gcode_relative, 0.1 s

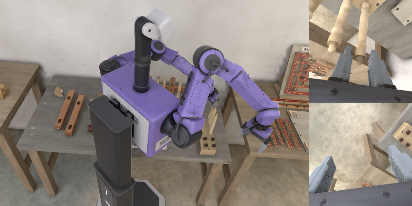R 353 -414 390, 0 0 -100, 0 100 0, 94. L 596 -64 226, 45 -13 -88, 26 97 0, 30. Base. Camera -478 -581 1276, 52 49 -69, 73 -68 7

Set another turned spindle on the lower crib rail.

T2 G91 G1 X1.0 Y-0.2 Z-0.4
